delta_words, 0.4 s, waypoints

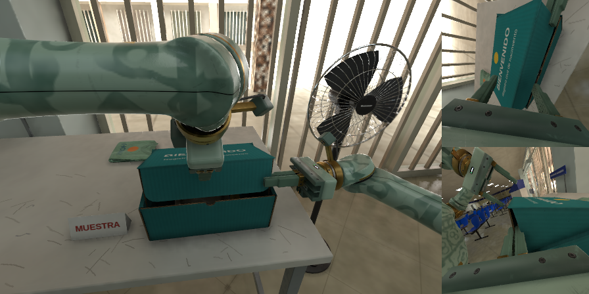R 102 286 352, -99 -1 -14, -14 12 98, 2. L -34 208 331, -8 79 60, 10 61 -79, 73. Base. Head -8 30. Camera 445, 0 50 87, 100 0 0

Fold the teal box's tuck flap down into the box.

R right 2 down 8 near 1 tipaway 2 close 2 L down 1 away 1 B500500500
